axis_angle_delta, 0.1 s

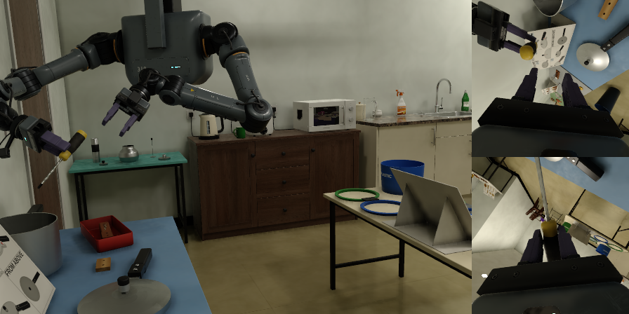R 578 -105 352, -1 88 -48, -65 -37 -66, 31. L 471 -5 405, 76 -26 -60, -21 77 -60, 48. Base. Camera 1608 592 513, -96 -20 -17, -20 98 -4

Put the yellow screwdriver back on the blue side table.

right position: 0.0 0.0 0.0; gripper: 0.0
left position: 0.0 0.0 0.0
base: 0.0 0.0 0.0
